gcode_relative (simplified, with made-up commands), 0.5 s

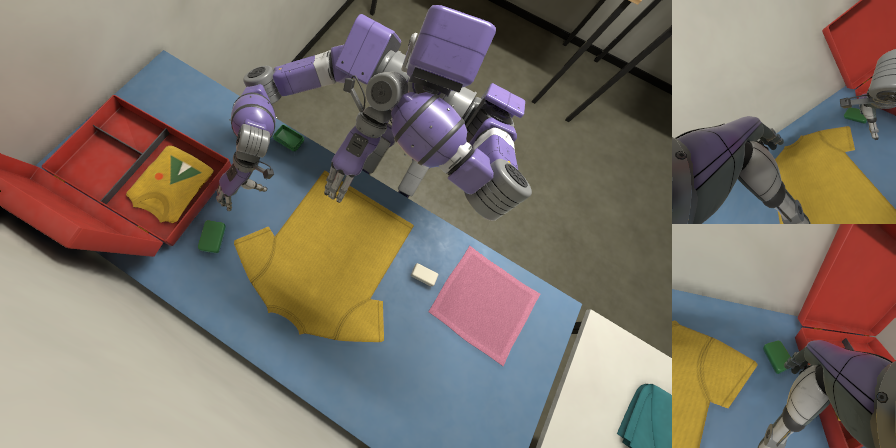R 535 -294 936, -9 18 -98, 84 -51 -17, 96, tips 15 -12 123, 21 106 124, 4 106 125, -13 107 122. L 417 -54 1163, 0 0 -100, -100 0 0, 96, tips 15 12 123, 21 -106 124, 4 -106 125, -13 -107 122. Base. Camera 777 87 1899, -31 -11 -94, -53 84 8

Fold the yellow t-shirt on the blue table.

T1 G91 G1 X22.8 Y25.6 Z3.4 A-6.9 B-3.0 C2.4 S96.0
